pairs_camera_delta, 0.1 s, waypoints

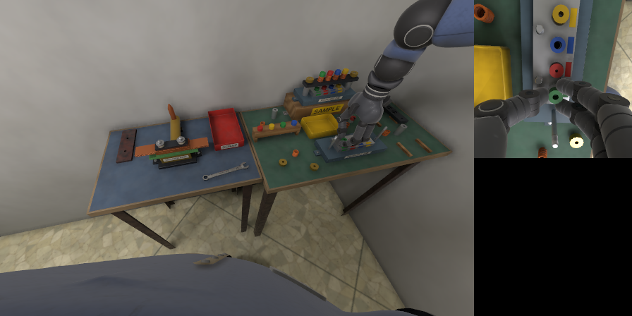R 396 -73 657, 1 61 79, 21 77 -60, 7, tips 0 -16 177, 15 14 178, -15 14 178. Base. Camera 555, -1 -60 -80

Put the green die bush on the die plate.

position x=+0 y=+2 z=+3 grip=-7 thumb thumb_x=+0 thumb_y=+8 thumb_z=-3 index index_x=+0 index_y=-6 index_z=-2 middle middle_x=+0 middle_y=-6 middle_z=-2 | base forward=+0 left=+1 turn_left=+0.0
